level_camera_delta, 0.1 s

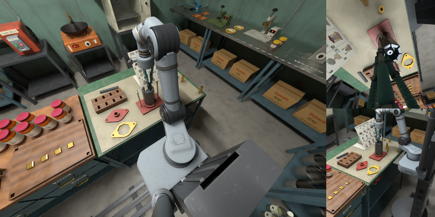R -101 531 575, -1 100 0, 75 1 -66, 20. Base. Camera 746, 0 83 55, 100 0 0

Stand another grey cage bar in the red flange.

R500503499500500500489
